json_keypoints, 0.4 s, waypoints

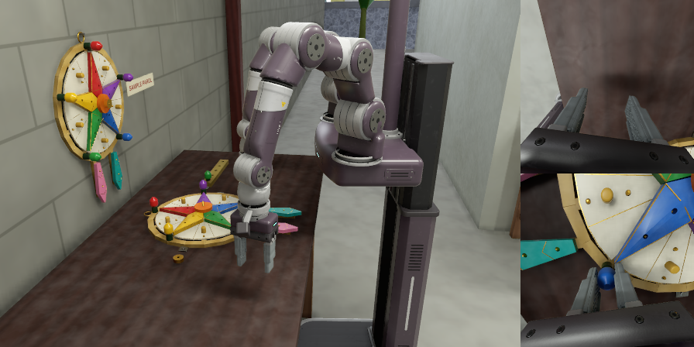R 357 -28 47, 0 0 -100, 99 -14 0, 25. L 316 431 94, 1 0 -100, 93 -36 0, 58. Base. Camera 253 1251 642, 5 -93 -37, -100 -5 -2
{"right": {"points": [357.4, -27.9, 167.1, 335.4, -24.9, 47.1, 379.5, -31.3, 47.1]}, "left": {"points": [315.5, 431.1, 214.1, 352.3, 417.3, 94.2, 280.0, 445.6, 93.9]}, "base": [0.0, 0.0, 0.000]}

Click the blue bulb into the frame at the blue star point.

{"right": {"points": [356.4, -26.7, 153.8, 338.2, -25.5, 33.7, 374.6, -30.7, 33.8]}, "left": {"points": [315.2, 431.0, 214.3, 351.9, 417.3, 94.5, 279.5, 445.6, 94.2]}, "base": [0.1, 0.0, 0.000]}
